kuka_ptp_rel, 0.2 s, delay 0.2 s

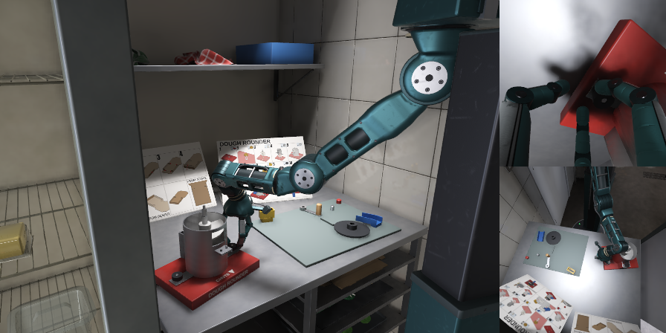R joints -46 39 50 -31 -97 -78, 451 325 53, -8 11 -99, -52 85 14, 38, tips 0 -28 152, 24 14 152, -23 13 152. Torso joints 759. Base. Camera -501 546 601, 92 -26 -29, -27 -96 -1

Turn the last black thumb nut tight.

PTP_REL {A1 -0.78, A2 -5.04, A3 10.33, A4 -0.10, A5 -4.70, A6 -1.91}
GRIP(39.7)
SET_base({forward -0.1, left 0.0, turn_left 0.06})
